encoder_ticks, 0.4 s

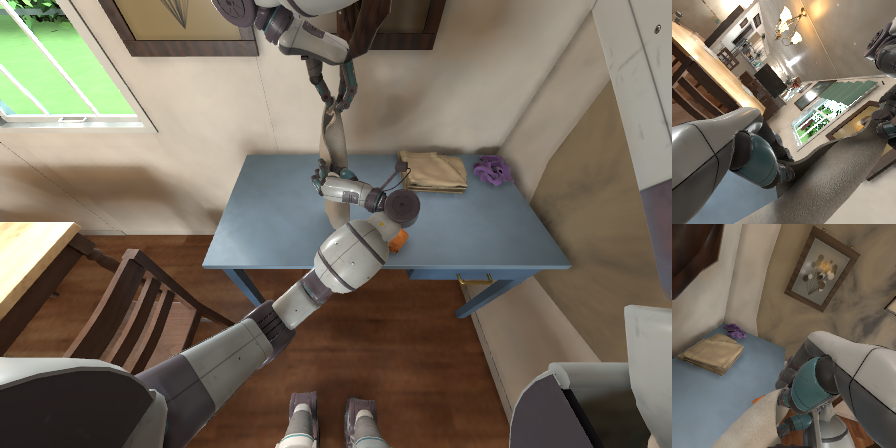R joints 127 4 -118 82 105 -115 163, 667 -1 1298, 11 -18 -98, -14 -98 17, 0, tips 17 46 154, 29 65 155, 6 68 155. L joints 31 -2 -49 101 -81 -114 143, 625 32 1139, 91 40 -11, 39 -92 -7, 0, tips 22 -45 155, 32 -64 155, 5 -60 154. Torso joints 570. Base. Head 0 52. Camera 104 -2 1543, 61 0 -79, 0 -100 0
3490,2097,702,2986,3237,740,3905,0,17,46,154,29,65,155,6,68,155,2404,2028,1492,3199,1127,747,3679,0,22,-45,155,32,-64,155,5,-60,154,570,0,0,2048,2049,2640

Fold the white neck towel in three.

3488,2094,700,2979,3236,737,3901,0,24,66,147,29,52,150,6,62,152,2405,2028,1492,3197,1129,748,3680,0,23,-69,147,29,-49,150,6,-56,152,570,-73,34,2046,2050,2640
